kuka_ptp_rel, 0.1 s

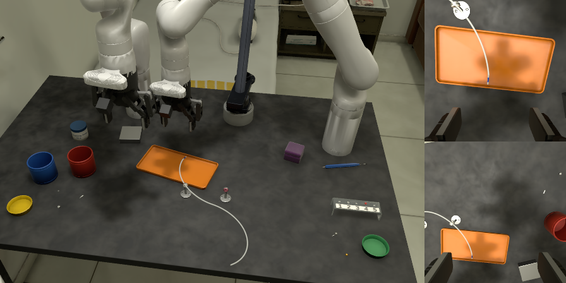R joints -14 20 -49 98 16 69 141, 421 -184 262, 0 0 -100, 0 -100 0, 85. L joints 75 34 14 93 -9 54 122, 254 -119 142, 0 0 -100, 0 -100 0, 71. Camera 1133 216 885, -73 -20 -65, -27 96 1

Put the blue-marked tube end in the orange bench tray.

END
